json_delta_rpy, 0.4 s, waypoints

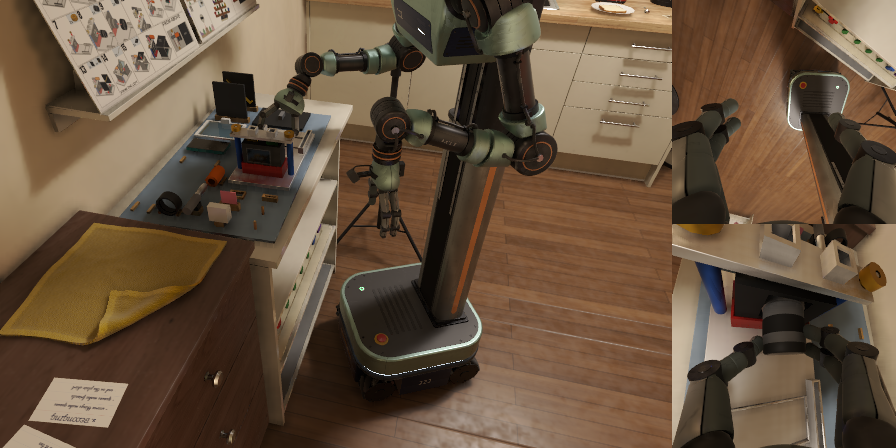R 433 -202 98, 56 43 -71, 82 -38 42, 40, tips 0 -29 144, 12 27 146, -12 29 146. L 251 250 127, 0 0 -100, 0 -100 0, 100, tips 0 60 146, 12 -58 147, -12 -58 147. Base. Camera 567 1042 789, -20 -75 -63, -97 24 2

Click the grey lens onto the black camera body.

{"right": {"position": {"x": 2.8, "y": 7.1, "z": -2.6}, "rotation": {"roll": 0.0, "pitch": 0.3, "yaw": 0.1}, "grip": 0.21, "thumb": {"thumb_x": 0.0, "thumb_y": 33.6, "thumb_z": -14.2}, "index": {"index_x": 0.0, "index_y": -26.3, "index_z": -9.0}, "middle": {"middle_x": 0.0, "middle_y": -29.0, "middle_z": -9.0}}, "left": {"position": {"x": 1.1, "y": 1.5, "z": -0.7}, "rotation": {"roll": -0.2, "pitch": 0.1, "yaw": 0.0}, "thumb": {"thumb_x": 0.0, "thumb_y": -0.9, "thumb_z": -0.3}, "index": {"index_x": 0.0, "index_y": 0.1, "index_z": 0.2}, "middle": {"middle_x": 0.0, "middle_y": 0.1, "middle_z": 0.2}}, "base": {"forward": 0.1, "left": 0.3, "turn_left": 0.0}}
